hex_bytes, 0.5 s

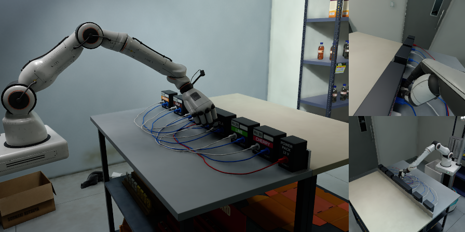R 158 441 1331, 35 92 18, 37 4 -93, 0, tips 20 53 176, 23 82 178, 10 64 89, -15 61 80, -31 59 72. Base. Camera 492, -1 28 96, 100 4 0

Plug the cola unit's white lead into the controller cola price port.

7428187C5800800800F9D8097D08047FF837805800800800800800800800800800800800800
